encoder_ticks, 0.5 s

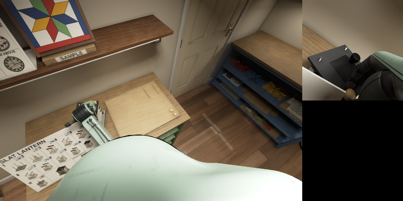R joints -26 9 110 -11 -83 16, 577 220 188, 1 0 -100, 99 13 1, 17, tips 18 37 148, 32 75 150, 8 73 149, -14 52 67. Torso joints 818. Base. Camera 97 -23 936, 52 -18 -83, -33 -95 0
1751,2150,3295,1920,1106,2235,17,18,37,148,32,75,150,8,73,149,-14,52,67,818,0,0,2048

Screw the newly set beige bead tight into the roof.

1833,2161,3282,2140,1114,1913,23,18,35,148,32,77,150,8,77,149,-14,52,68,818,0,0,2048
